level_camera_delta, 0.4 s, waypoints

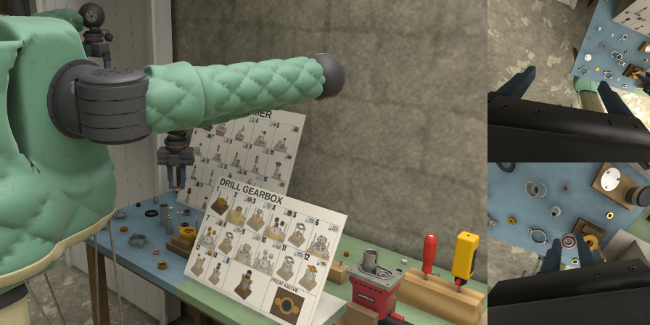R -206 576 1491, 0 100 1, 100 0 -4, 27. L -516 282 1775, 0 100 0, 81 0 -59, 110. Base. Camera 762, 0 32 95, 100 -1 0

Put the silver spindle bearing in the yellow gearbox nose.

R536525424500500500473 L500501499 B500500500
